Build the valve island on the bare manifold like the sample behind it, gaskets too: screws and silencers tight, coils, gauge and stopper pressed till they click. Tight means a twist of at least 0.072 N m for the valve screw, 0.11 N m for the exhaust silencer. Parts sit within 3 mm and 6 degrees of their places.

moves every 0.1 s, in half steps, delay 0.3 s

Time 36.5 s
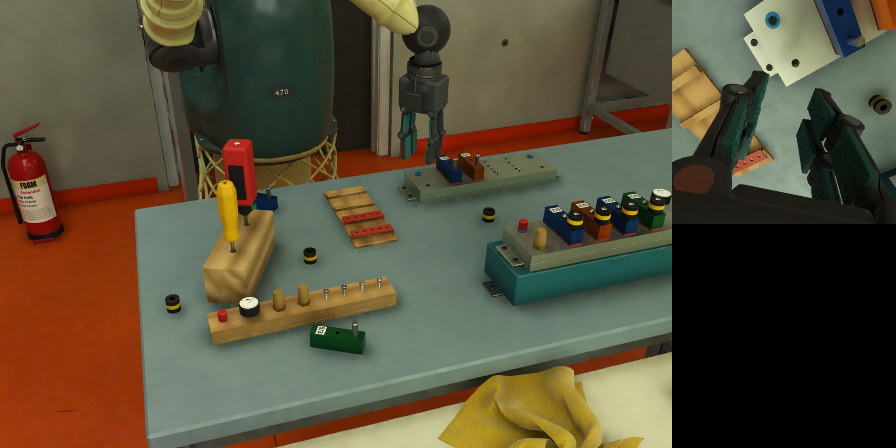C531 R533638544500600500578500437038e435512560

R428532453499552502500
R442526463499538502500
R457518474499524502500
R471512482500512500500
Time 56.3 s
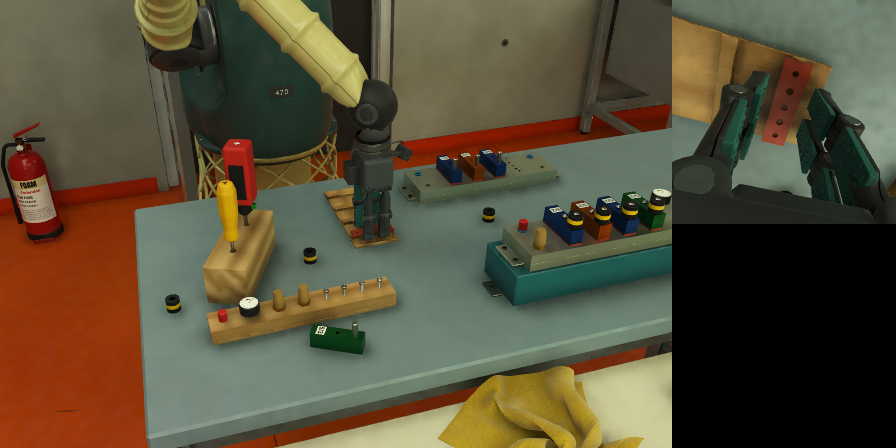C531 R513659516500600500528500404038e426523546

R500498500500500500462
hold
hold
hold
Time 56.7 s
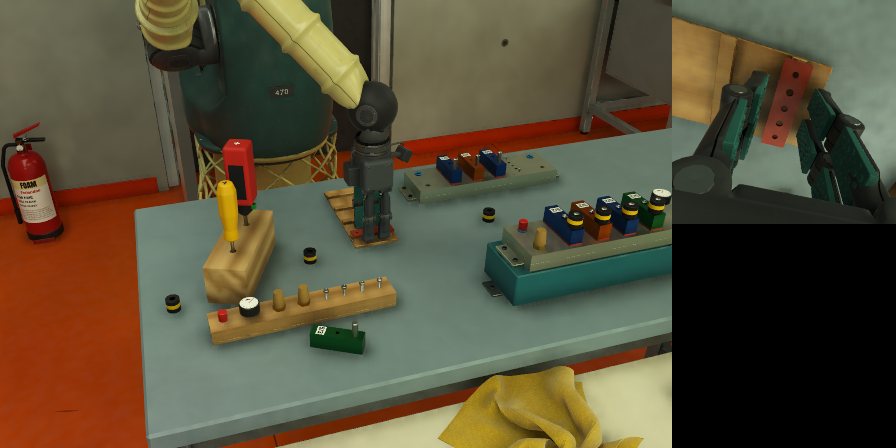C531 R512659515500600500528500404038e427523546

hold
hold
R506484502
R513466505500498500500
R533450514500488500500
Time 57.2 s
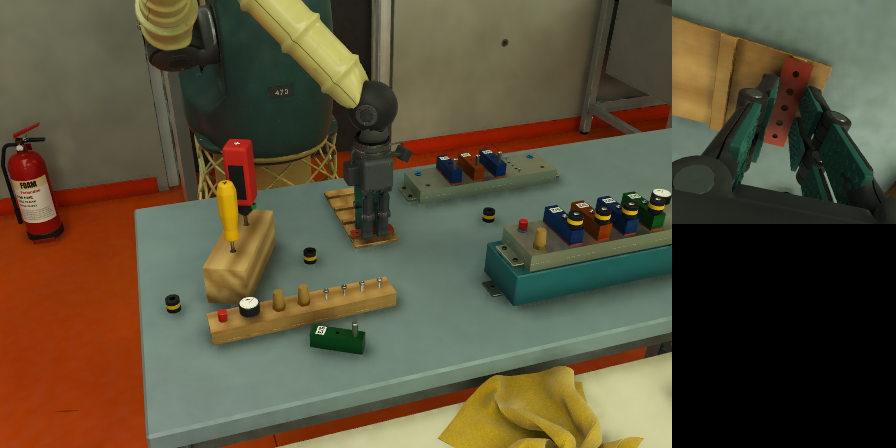C531 R512659515500600500528500404021e427523546

R556444523500478500500e514492512
R574442530500468500500e528496511
R583448536500464500500e534504507
R587454542500458500500e540510503
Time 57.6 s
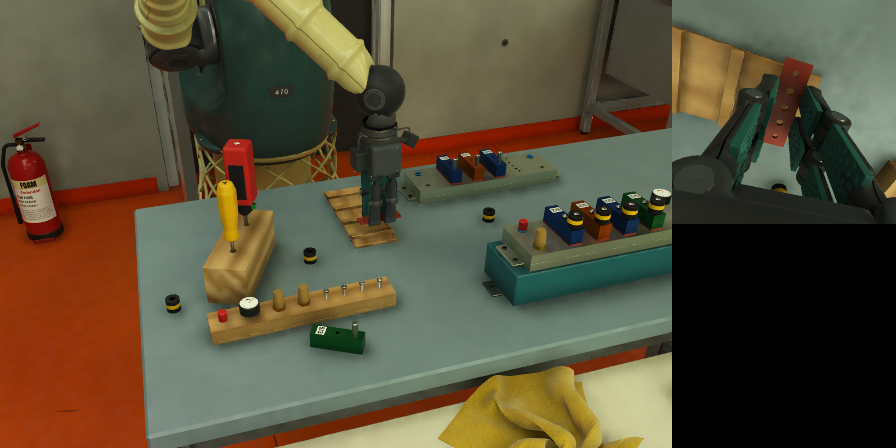C531 R519650518500600500536500407021e427520548

R587460546500456500500e542514502
R588464549501454498500e545516501
R586468553501450498500e548518500
R586470555500448500500e551520502
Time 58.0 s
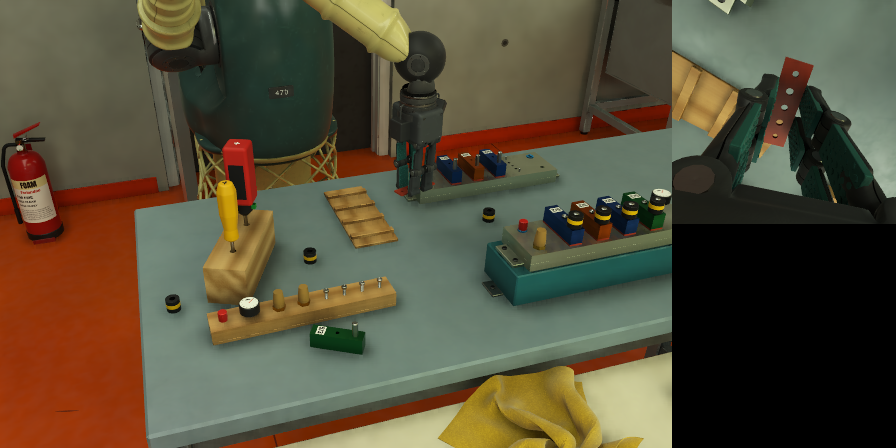C531 R537640527500600499562500422021e435522550

R584474558500450500500e554522505
R583480562500450500500e555524508
R583482562501448498500e557526508
R581488566501450498500e561528510
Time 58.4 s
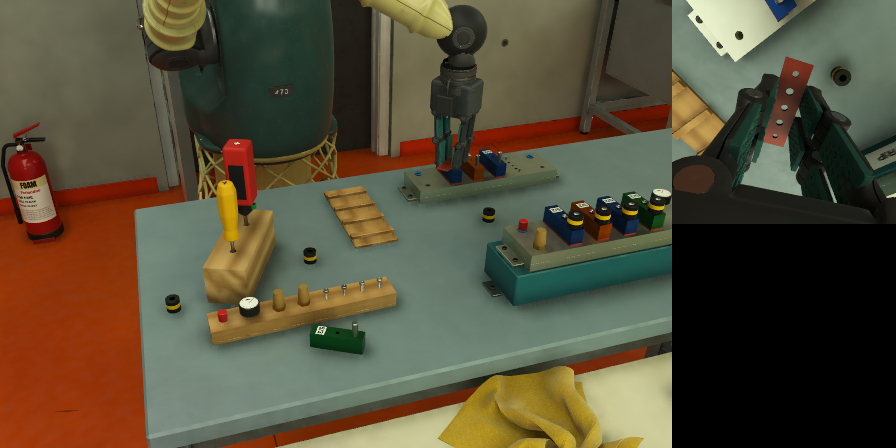C531 R556633539500600500587500450021e447526550

R581494570500450500500e564530513
R578504573500454500500e567532517
R574514573501456498500e566534518
R566528570501460498500e563536520
